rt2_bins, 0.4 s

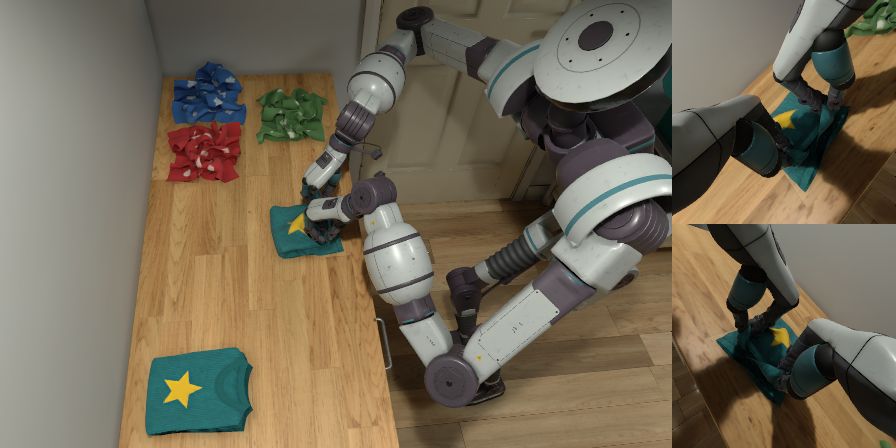R 581 -237 859, 0 0 -100, 91 41 0, 0, tips 20 45 153, 30 62 155, 5 60 153. L 594 -123 856, 0 0 -100, -90 44 0, 0, tips 21 -43 153, 31 -61 154, 7 -59 153. Base. Camera 801 720 2019, -17 -59 -79, -98 20 5

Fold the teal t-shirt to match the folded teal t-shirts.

0 127 128 127 128 128 128 255 128 128 128 128 128 128 128 128 128 128 128 127 128 128 128 255 128 128 128 128 128 128 128 128 128 128 128 128
